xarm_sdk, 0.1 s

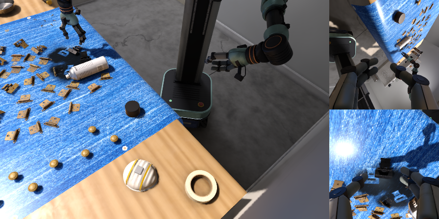R 290 -660 849, 8 -2 -100, 24 97 0, 72, tips 0 -45 145, 12 44 146, -12 44 147. L 567 24 1036, -34 -69 -64, 29 -72 63, 26, tips 0 22 146, 12 -21 147, -12 -21 147. Camera 1220 -107 1598, -59 -3 -81, -12 99 5
right.set_servo_cartesian([290.5, -660.4, 849.0, 179.9, 4.8, 166.3])
right.set_gripper_position(483)
right.move_thumb(0.0, -45.2, 145.5)
right.move_index(11.5, 43.8, 146.5)
right.move_middle(-11.5, 43.5, 146.6)
left.set_servo_cartesian([567.3, 24.2, 1036.0, 135.5, 26.2, -1.9])
left.set_gripper_position(176)
left.move_thumb(0.0, 22.1, 145.6)
left.move_index(11.5, -21.0, 146.9)
left.move_middle(-11.5, -21.2, 146.8)

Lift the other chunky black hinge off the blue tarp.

right.set_servo_cartesian([291.1, -660.9, 845.3, 179.9, 4.8, 166.4])
right.set_gripper_position(485)
right.move_thumb(0.0, -44.6, 145.4)
right.move_index(11.5, 43.5, 146.5)
right.move_middle(-11.5, 43.7, 146.6)
left.set_servo_cartesian([567.6, 24.2, 1036.0, 135.4, 26.2, -1.9])
left.set_gripper_position(174)
left.move_thumb(0.0, 21.7, 145.6)
left.move_index(11.5, -21.2, 146.8)
left.move_middle(-11.5, -21.3, 146.7)
